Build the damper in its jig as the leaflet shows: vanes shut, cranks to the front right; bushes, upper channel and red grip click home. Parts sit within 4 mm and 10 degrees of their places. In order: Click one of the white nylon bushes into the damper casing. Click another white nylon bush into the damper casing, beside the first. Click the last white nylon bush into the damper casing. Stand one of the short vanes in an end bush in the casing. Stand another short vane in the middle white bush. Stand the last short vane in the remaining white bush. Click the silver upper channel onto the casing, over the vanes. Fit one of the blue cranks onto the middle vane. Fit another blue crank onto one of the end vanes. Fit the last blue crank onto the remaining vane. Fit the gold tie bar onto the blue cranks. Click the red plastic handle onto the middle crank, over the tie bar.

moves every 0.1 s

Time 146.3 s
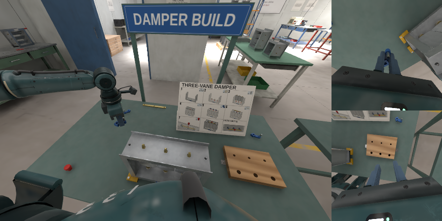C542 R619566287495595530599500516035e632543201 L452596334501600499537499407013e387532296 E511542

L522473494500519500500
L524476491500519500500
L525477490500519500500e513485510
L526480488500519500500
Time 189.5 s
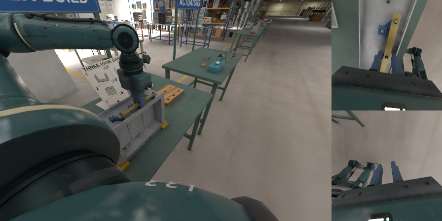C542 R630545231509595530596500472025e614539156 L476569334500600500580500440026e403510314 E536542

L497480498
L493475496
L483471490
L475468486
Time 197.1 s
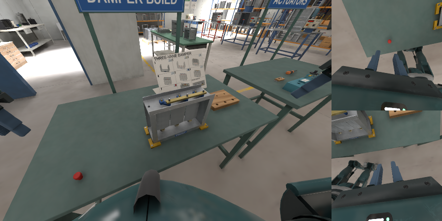C542 R595545318486595528590500544025e634539252 L412558291501600505600500491041e375504222 E494542

L501528504505519499500
L501529504505518499500
L501529503505518498500
L501529503504519498500
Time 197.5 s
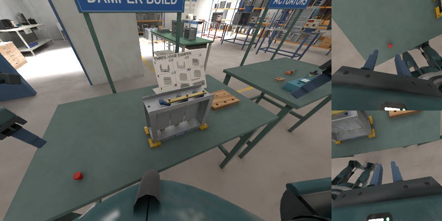C542 R595545318486595528590500544025e634539252 L412570293505599512593500464048e369517222 E494542

L502528503504519498500e491535499
L502528502504518498500e494528495
L503528500504518498500e498513492
L504528497504519498500
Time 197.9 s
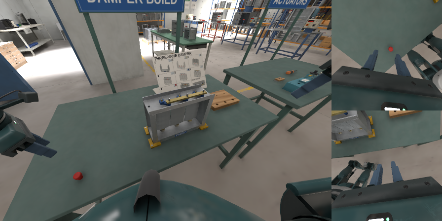C542 R595545318486595528590500544025e634539252 L413581293512598516580500440048e367529221 E494542

L505528495504519497500
L505528494503519496500
L505528493503519496500
L506527492503519496500
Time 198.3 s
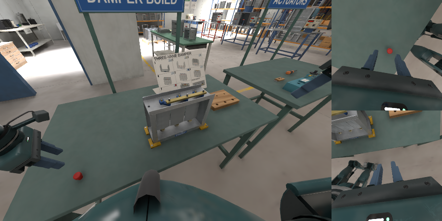C542 R595545318486595528590500544025e634539252 L416593291522596517561500420048e368525218 E494542

L506526491502519496500
L506526492502518496500
L505524494501515497500
L503521495501512497500
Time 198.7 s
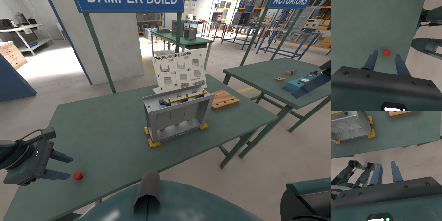C542 R595545318486595528590500544025e634539252 L418604288531594513539500408048e368527219 E494542

L502517497501508498500
L500514498
L500509500500501500500
L500503500
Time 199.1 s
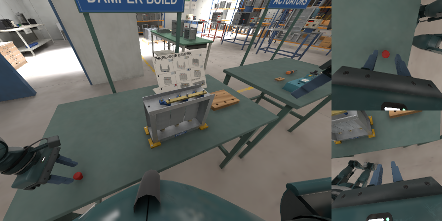C542 R595545318486595528590500544025e634539252 L419610287534593511532500405048e367530220 E494542

hold
hold
L500505500
L500511500
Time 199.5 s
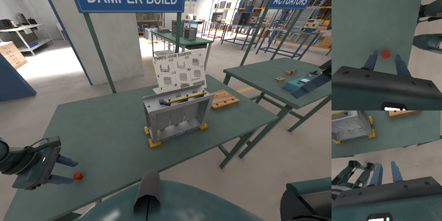C542 R595545318486595528590500544025e634539252 L419611287534593511532500405048e367530220 E494542

L500517500
L501519500
L501517500
L500513501
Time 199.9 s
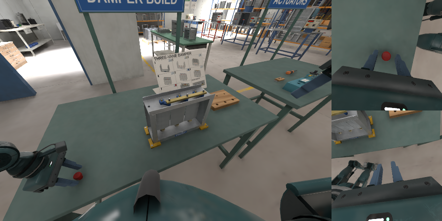C542 R595545318486595528590500544025e634539252 L419618287534593511532500405048e366535222 E494542

L500508500
hold
hold
L500499500500500500460
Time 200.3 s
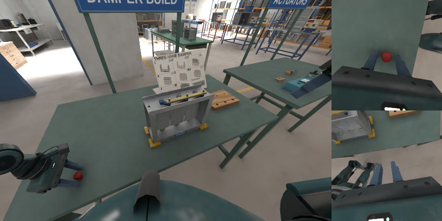C542 R595545318486595528590500544025e634539252 L419620287534593511532500405048e366537222 E494542

L500500500500500500460
L500500500500500500460
L500500500500500500464
hold
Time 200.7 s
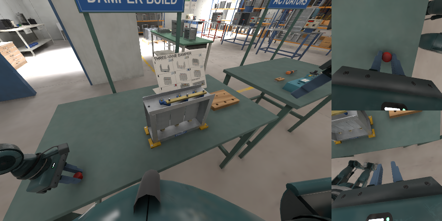C542 R595545318486595528590500544025e634539252 L419620287534593511532500405025e366537222 E494542

hold
hold
hold
L500493501
L500484501
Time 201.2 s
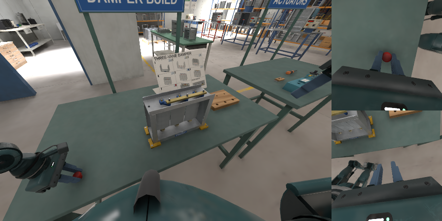C542 R595545318486595528590500544025e634539252 L419618288534593511532500405024e366536222 E494542

L501470502
L501459503500499500500
L503450508
L507447513
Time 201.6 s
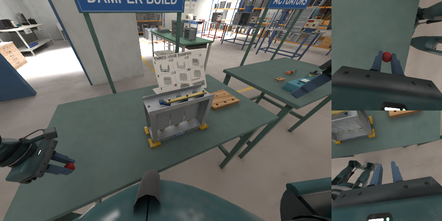C542 R595545318486595528590500544025e634539252 L420600290533594512533500405024e367529219 E494542

L513449520
L519454525500498499500
L527461526e503576555
L533466524e513562569
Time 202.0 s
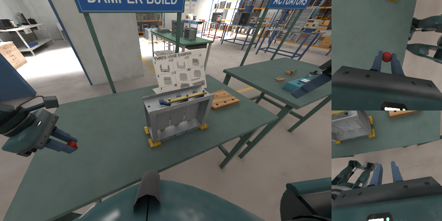C542 R595545318486595528590500544025e634539252 L429582299534593512534500406024e366551232 E494542

L540469524499499500500e521541577
L545472523e524516573
L547473523500499500500e524493565
L548474522501499500500e524482557
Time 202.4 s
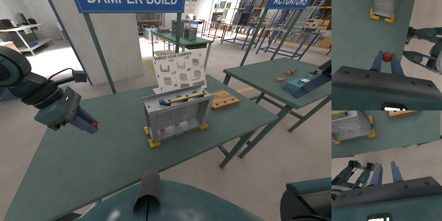C542 R595545318486595528590500544025e634539252 L447570308533594512535499406024e376559262 E494542

L548475521e528478553
L549477522e532477549
L549479522500499499500e533475543
L550481522e537475539
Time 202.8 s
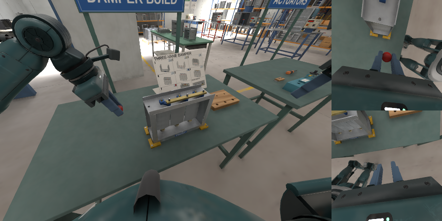C542 R595545318486595528590500544025e634539252 L467560317532594512536499407024e389549283 E494542

L550483523501499500500e540482536
L551486524501499500500e544486533
L551490524e545487529
L551491525500499499500
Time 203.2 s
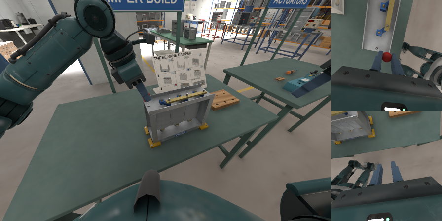C542 R595545318486595528590500544025e634539252 L489555327532594512537499407024e407541297 E494542

L550494526
L551497526501499499500
L551499526501499500500
L550501526
